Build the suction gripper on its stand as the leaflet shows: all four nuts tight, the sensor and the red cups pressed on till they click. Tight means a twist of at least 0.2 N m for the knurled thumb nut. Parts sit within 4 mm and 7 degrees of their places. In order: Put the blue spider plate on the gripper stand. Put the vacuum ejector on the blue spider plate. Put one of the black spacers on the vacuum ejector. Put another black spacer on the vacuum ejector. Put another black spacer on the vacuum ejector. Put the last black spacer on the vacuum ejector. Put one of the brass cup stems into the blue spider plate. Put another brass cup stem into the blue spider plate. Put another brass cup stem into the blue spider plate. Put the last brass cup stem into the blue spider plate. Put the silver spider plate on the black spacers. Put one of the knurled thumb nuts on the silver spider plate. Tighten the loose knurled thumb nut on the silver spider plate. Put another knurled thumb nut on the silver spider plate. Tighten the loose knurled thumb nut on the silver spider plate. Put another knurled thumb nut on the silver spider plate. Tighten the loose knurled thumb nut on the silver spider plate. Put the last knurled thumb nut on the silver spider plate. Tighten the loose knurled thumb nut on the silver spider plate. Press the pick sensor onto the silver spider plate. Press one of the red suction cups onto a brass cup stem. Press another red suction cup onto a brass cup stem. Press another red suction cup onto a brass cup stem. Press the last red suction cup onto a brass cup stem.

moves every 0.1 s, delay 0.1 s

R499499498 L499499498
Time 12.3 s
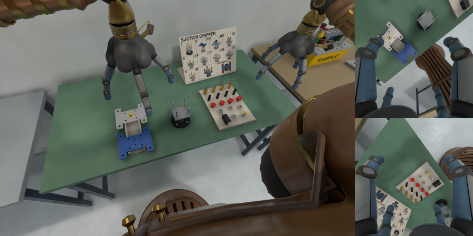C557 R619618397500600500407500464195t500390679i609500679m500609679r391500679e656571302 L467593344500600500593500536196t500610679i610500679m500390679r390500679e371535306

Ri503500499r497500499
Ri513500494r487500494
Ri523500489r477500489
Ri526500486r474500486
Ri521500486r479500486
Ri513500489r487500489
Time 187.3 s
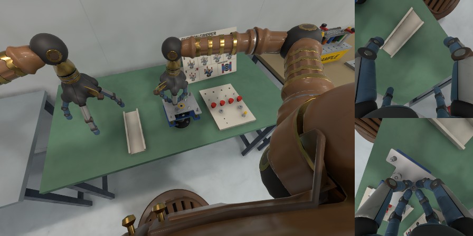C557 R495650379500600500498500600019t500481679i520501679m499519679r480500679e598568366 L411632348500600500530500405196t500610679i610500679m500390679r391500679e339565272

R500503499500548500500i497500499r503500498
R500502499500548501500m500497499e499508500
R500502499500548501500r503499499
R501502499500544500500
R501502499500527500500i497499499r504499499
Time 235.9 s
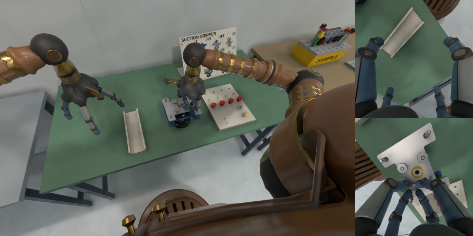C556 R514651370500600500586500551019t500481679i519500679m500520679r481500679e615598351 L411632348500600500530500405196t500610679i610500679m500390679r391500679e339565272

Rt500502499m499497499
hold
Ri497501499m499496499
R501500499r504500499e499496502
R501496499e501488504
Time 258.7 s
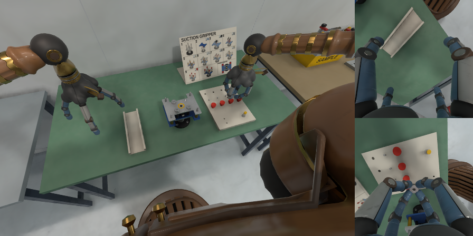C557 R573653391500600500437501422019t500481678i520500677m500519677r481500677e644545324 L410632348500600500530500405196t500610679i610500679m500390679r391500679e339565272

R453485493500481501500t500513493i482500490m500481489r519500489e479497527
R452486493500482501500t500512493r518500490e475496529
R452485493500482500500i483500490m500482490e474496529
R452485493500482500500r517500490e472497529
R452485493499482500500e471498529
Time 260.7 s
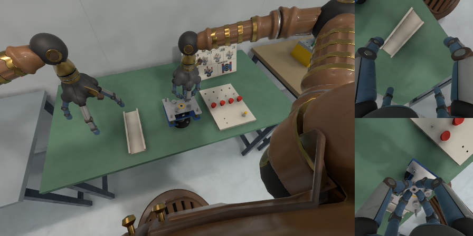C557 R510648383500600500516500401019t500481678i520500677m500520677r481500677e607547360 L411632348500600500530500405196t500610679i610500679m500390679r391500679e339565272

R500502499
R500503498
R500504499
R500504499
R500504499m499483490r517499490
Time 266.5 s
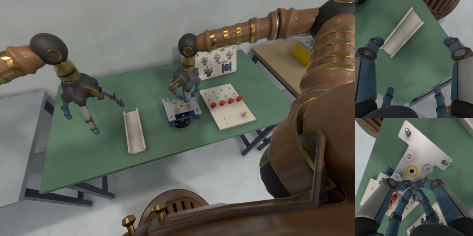C557 R510650384500600500497500600019t500480679i521502681m501519679r481501679e606547361 L411632348500600500530500405196t500610679i610500679m500390679r391500679e339565272

R499502499501547501500t500502499r503499498
R499502499500547501500r503498498e499501501
R500502499500547501500t500503499i497499498m500497499
R499502499500547500500i497498498e497501502
R499500499500540500500i497498498m499497499r504498499
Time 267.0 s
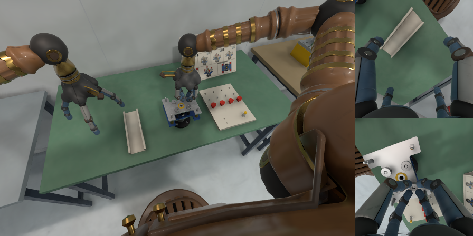C556 R510650384500600500576500565019t500480679i521502680m501519679r480501679e606547361 L411632348500600500530500405196t500610679i610500679m500390679r391500679e339565272

R499496499500522500500i497498498
R500494499500499500500i497498498m499497498r504497498
R500495499501475500500i498499499e498499501
R500498498501460500500t500499500i500500501m500500499r500500499e499501501
R501499498500454500500i501500501m500502501r498502501
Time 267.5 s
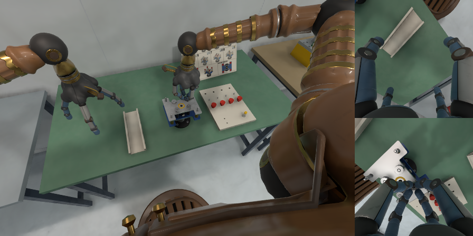C557 R510648383500600500587500549014t500483679i518500678m500517678r484498677e606545360 L411632348500600500530500405196t500610679i610500679m500390679r391500679e339565272

R501500499500453500500e500506501
R500500500500454500500
R500499499500454500500r499500501e496501502
R500499499500454500500
R500499499500454499500
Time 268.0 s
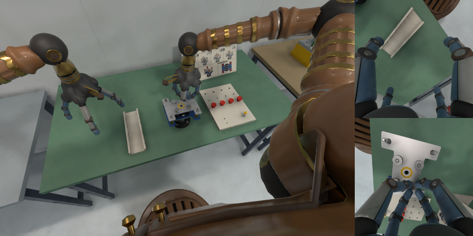C557 R510649383500600500517500599017t500482679i518500679m500518679r482500678e607547360 L411632348500600500530500405196t500610679i610500679m500390679r391500679e339565272

R500499499500454499500e498503502
R500499499500453500500
R500499499500453500500e497503502
R500499499500454500500
R500499499500454500500e497502502
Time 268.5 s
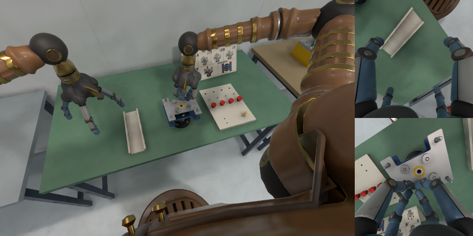C557 R510648383500600500433500574017t500482679i518500679m500518679r481500679e607548360 L411632348500600500530500405196t500610679i610500679m500390679r391500679e339565272

R500500499500454500500
R500500499501454499500e498503502
R500500498501454499500
R500499498500453500500e496502502
R500499499500453500500
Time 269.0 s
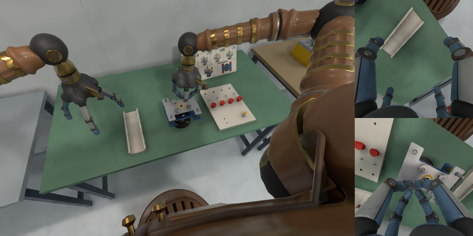C557 R510649383500600500400500494017t500482679i518500679m500518679r481500679e608549360 L411632348500600500530500405196t500610679i610500679m500390679r391500679e339565272

R500499499500454500500e497503502
R500499499500454500500
R500499499500454500500e499501501
R500500499501454500500
R500499499501454500500e496502502
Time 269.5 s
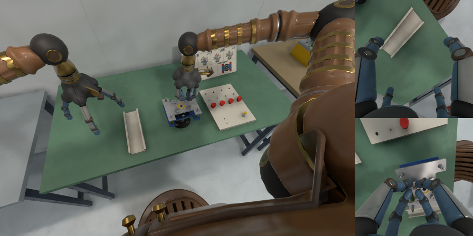C557 R510648383500600500442500418017t500482679i518500679m500518679r481500679e608550360 L411632348500600500530500405196t500610679i610500679m500390679r391500679e339565272

R500499498500454500500
R500499499500454500500e497503502
R501500499500453500500
R501499499501453500500e498501501
R500499499501454500500
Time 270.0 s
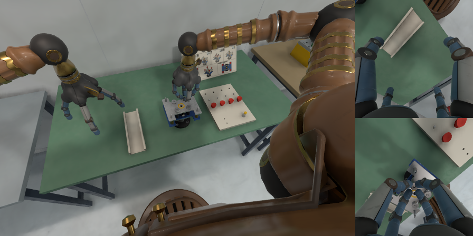C557 R510649383500600500528500404017t500482679i518500679m500518679r481500679e608551360 L411632348500600500530500405196t500610679i610500679m500390679r391500679e339565272

R500499499500454499500e498502502
R500500499500461500500
R500499499500480500500
R500499498500495500500
R500499499
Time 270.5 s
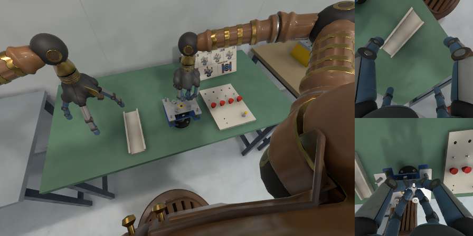C557 R510649383500600500584500446017t500482679i518500679m500518679r481500679e608551360 L411632348500600500530500405196t500610679i610500679m500390679r391500679e339565272

hold
R500501499
R500505499e497500502
R500506499500507500500
R500504499500526500500
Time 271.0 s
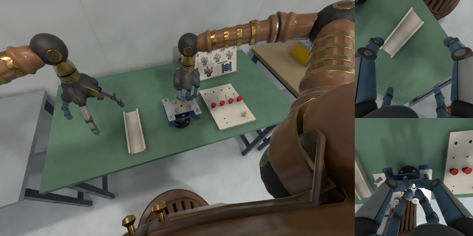C557 R510649384500600500584500445017t500482679i518499679m500518678r481500679e608551360 L411632348500600500530500405196t500610679i610500679m500390679r391500679e339565272

R500504499500541500500i501501500e498505502
R500504499500546500500m499502501e498504502
R500504499500547500500m499502502e497503502
R500503499501548500500e497504502
R500503499501548500500m498503502r499500500e500503501
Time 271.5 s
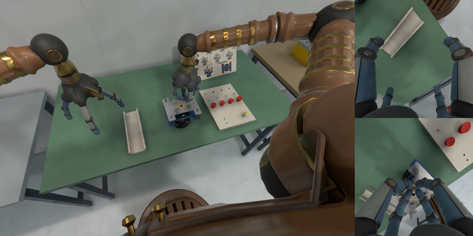C556 R510650384500600500521500402016t500481679i519499679m501517678r482500679e607551361 L411632348500600500530500405196t500610679i610500679m500390679r391500679e339565272

R500504499500547501500i500502500m498503502
R500503499500547501500e499504501
R500503499500547500500
R500503499500547500500i499501500m497504502e497503502
R500503499500547500500i499501501m497504503
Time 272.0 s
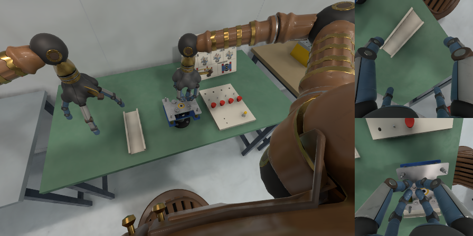C556 R510650384500600500436500423017t500481679i519500679m501517678r481500679e608552360 L411632348500600500530500405196t500610679i610500679m500390679r391500679e339565272

R500503499500547500500e497503502
R500503499500547500500m497503502
R500503499500547500500t500499500e498504502
R500503499500547500500m499500500
R499503499500547500500i499501499m500499499r501499500e498503502
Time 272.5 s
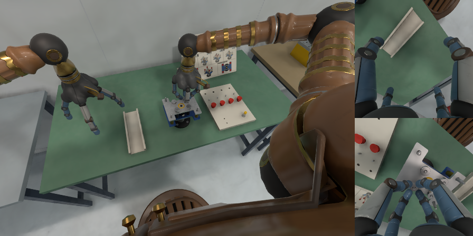C556 R510650384500600500400500502021t500481679i520500680m498522681r481500679e608552361 L411632348500600500530500405196t500610679i610500679m500390679r391500679e339566272

R499502499501547501500m501498498
R500502499501547500500t500501500i498501499m502497498e499501501
R500502499500548500500
R500502499500548501500e499503501
R500502499500547501500m501497499
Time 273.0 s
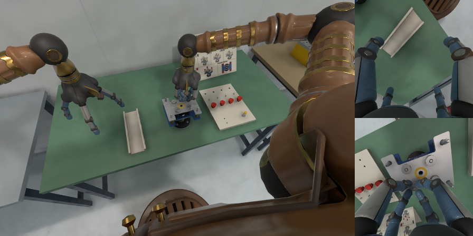C557 R510650384500600500439500580021t500480679i520500679m499520679r481500679e608552361 L411632348500600500530500405196t500610679i610500679m500390679r391500679e339565272

R500502499500547500500t500502500i497501499m501497499e497502502
R500502499500547500500r502500500
R500502499500547500500m501497499
R500502499500547501500e499504501
R500502499501547501500t500502499m502496498
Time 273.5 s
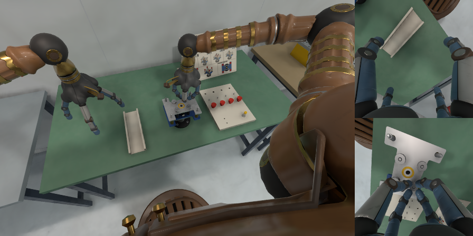C557 R510650384500600500524500597020t500481680i519500679m499520680r481500679e608553361 L411632348500600500530500405196t500610679i610500679m500390679r391500679e339565272

R500502499501547500500e497504502
R500502500500547500500r502499499e497503502
R500502500500547500500t500502499i496502498m501496498
R500501499500540500500m501496498e499501501
R500497499500522501500r503499499
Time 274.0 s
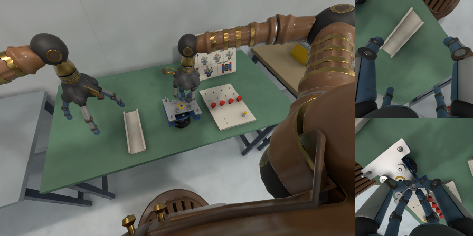C556 R510650384500600500590500543019t500481679i519500679m500520679r481500679e608553361 L411632348500600500530500405196t500610679i610500679m500390679r391500679e339565272

R500494499501499500500
R500495499501475500500t500502499m500496498
R500498499500459500500t500499500i501499501m499500501r500500499e499501501
R500499499500454500500i502498501m499502501r499501500
R500499499500453500500i502499501m499503501e497502502
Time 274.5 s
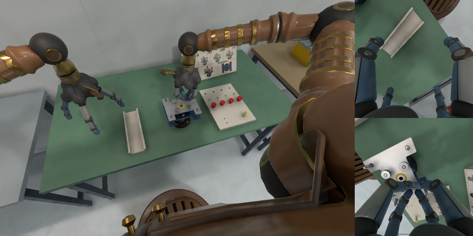C557 R510648384500600500572500570015t500482679i517501678m501517678r483499678e608552360 L411631348500600500530500405196t500610679i610500679m500390679r391500679e339565272

R500500499500454500500
R500500499500454500500r499500500e496500502
R500499498500454499500i501500500
R500498499500454499500
R500499499500453500500e499501501
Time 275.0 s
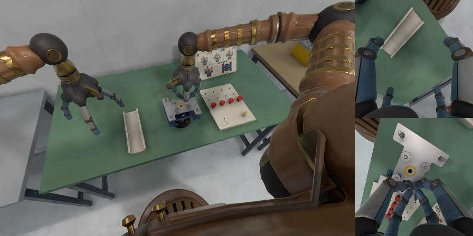C557 R510648383500600500490500600018t500481679i518500679m500519679r482500678e608552360 L411632348500600500530500405196t500610679i610500679m500390679r391500679e339565272

R500500499500453500500
R500499499500454500500e497503502
R500499499500454500500
R500500499500454500500e497502502
R500500498500454500500
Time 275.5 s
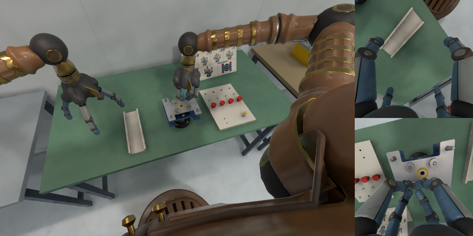C557 R510649384500600500416500554018t500481679i519500679m500519679r482500678e609553360 L411632348500600500530500405196t500610679i610500679m500390679r391500679e339565272

R500499499501454500500e498499501
R500499499501454500500
R500499499500453499500e498502502
R500499499500453499500e495500503
R500499499500454500500
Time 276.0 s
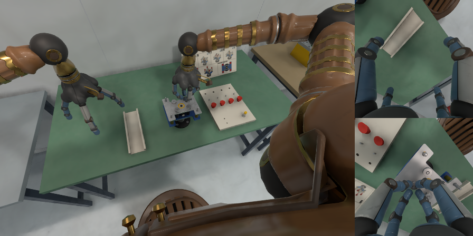C557 R510649384500600500405500468018t500481679i519500679m500519679r482500678e609553360 L411632348500600500530500405196t500610679i610500679m500390679r391500679e339565272

R500499498500454500500e499502501
R500500498500454500500
R500499499501454500500e498500501
R500499499501454500500
R500499499500454500500e496500502
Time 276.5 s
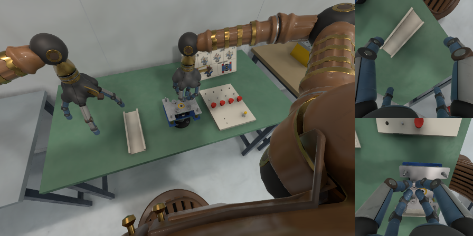C557 R510649384500600500466500406018t500481679i519500679m500519679r482500678e608552360 L411632347500600500530500405196t500610679i610500679m500390679r391500679e339565272

R500499499500454500500
R500499499500453500500
R500500499500453500500e496500502
R500499499501454500500
R500499499501454500500
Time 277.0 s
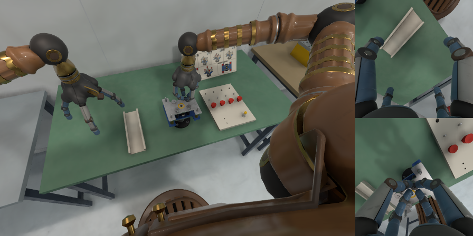C557 R510649384500600500553500415018t500481679i519500679m500519679r482500678e608552360 L411632347500600500530500405196t500610679i610500679m500390679r391500679e339565272

R501501498500461500500e499503501
R501505499500480500500
R500506499500502500500
R500504499500525500500
R500503499500541500500r499500501e498505502
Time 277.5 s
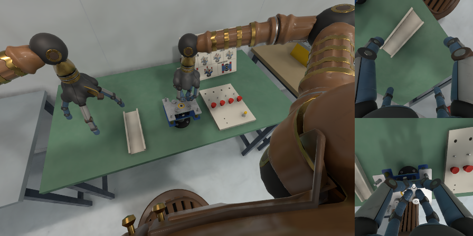C557 R510650384500600500579500439018t500482679i519500679m500519678r482501678e608553360 L411632348500600500530500405196t500610679i610500679m500390679r391500679e339565272

R500503499500547500500r499499501
R500503499500548500500e497503502
R500503499500548500500m499500501
R500503499500548500500i500500501r499499501e497504502
R500503499500548500500
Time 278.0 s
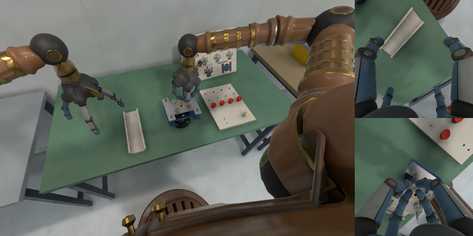C556 R510650384500600500503500400018t500481679i519500679m501519679r481500678e608554360 L411632348500600500530500405196t500610679i610500679m500390679r391500679e339565272

R500503499500548500500r499499501e497503502
R500503499500547500500t500500501i499501500m498500501
R500503499500547500500e497504502
R500503499500548500500
R500503499500548500500i499502500m498500500r501500500e497505502
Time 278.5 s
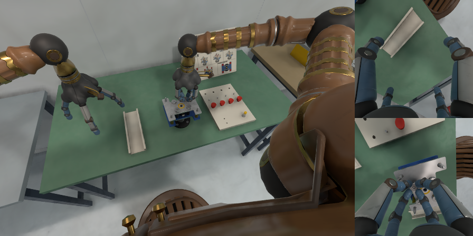C556 R510650384500600500424500435018t500481679i519499679m501519679r480499680e608555361 L411632348500600500530500405196t500610679i610500679m500390679r391500679e339566272

R500503499501547500500
R500503499501547500500e500505501
R500503499500548501500t500500499r501500499e498503501
R500503499500548501500r502500499
R500503500500547500500r502501499
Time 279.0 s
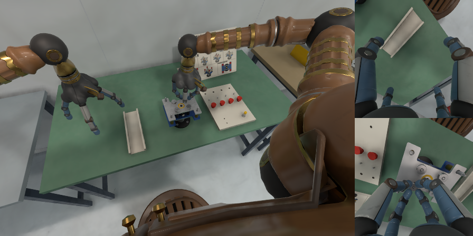C556 R510650384500600500402500520018t500481679i519500679m500519679r480499680e609555360 L411632348500600500530500405196t500610679i610500679m500390679r391500679e339565272

R500503500500547500500t500501500e498505502
R500503499500548501500r502501499
R500503499500548501500m499500499e499503501
R500503499500548500500i500502499
R500503499500547500500r503501498
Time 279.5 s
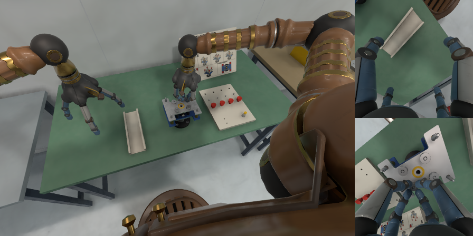C556 R510651384500600500454500589019t500481679i519500679m499519679r480500679e609557360 L411632348500600500530500405196t500610679i610500679m500390679r391500679e339566272

R500502499500547500500t500501499e499506501
R500502500500548500500
R500502500500548500500m500499500r503501499e499504501
R500502499501548501500i500501500r503500499
R500502499501547500500t500503499i496500498m501496498r506500497e500504501
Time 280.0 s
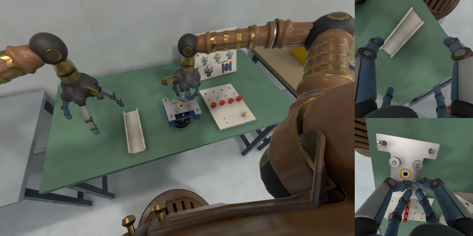C556 R510650384500600500541500591019t500481678i519500678m499520679r480500679e609557360 L411631348500600500530500405196t500610679i610500679m500390679r391500679e339565272

R500502499500547500500t500505498i493499497m500492496r508500496
R500502500500548500500e500504501
R500502499500540500500
R500502499500522500500i495500497r507499496
hold
